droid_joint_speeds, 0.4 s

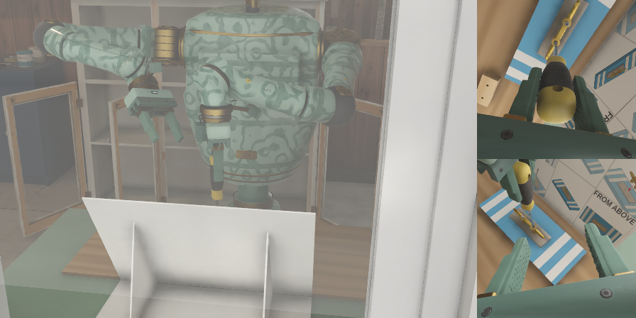R joints 114 65 -112 139 -135 47 -161, 435 -142 292, 55 52 -65, 79 -58 20, 60. L joints 79 3 -66 79 122 -140 -131, 482 -14 230, 0 1 -100, 96 29 0, 33. Torso joints 374. Base. Camera 1629 220 681, -93 -15 -34, -16 99 0

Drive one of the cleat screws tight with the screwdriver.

[0.00, 0.00, 0.00, 0.01, -0.01, 0.00, 0.01, 0.46, -0.25, -0.16, 0.38, -0.01, 0.12, -0.68, -1.54, 0.79, 0.001, 0.000, 0.000, 0.000]
